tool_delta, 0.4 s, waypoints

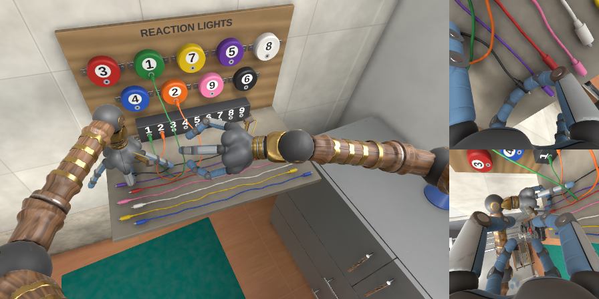R -67 583 486, -91 34 22, 6 66 -75, 55, tips 0 -37 179, 37 0 179, 0 37 179, -37 0 179. L -297 818 551, 1 100 0, 33 0 -95, 7, tips 0 13 162, 139 0 163, 0 -13 162, -135 0 166. Base. Camera 821, 3 77 64, 100 -4 0

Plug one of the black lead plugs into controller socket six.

R500500500t500500500i500500500m500500501r500500500 L504503447500500503493t500493495i487500509m500511492r513500508 B500500500
